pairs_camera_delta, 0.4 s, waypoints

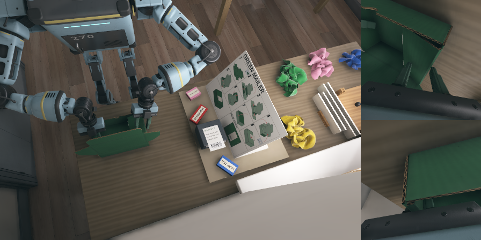R -396 101 1085, 6 74 67, 96 -23 17, 9. L -182 32 1066, -21 81 54, 88 -9 47, 44. Base. Camera 1095, 7 -36 -93

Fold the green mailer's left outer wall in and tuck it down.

R: position x=-1 y=+4 z=+7 rotation rx=-2.2 ry=+0.4 rz=-0.3 grip=-1 | L: position x=-3 y=+4 z=+8 rotation rx=+1.7 ry=+5.2 rz=-2.0 grip=-1 | base forward=+0 left=+0 turn_left=+0.0
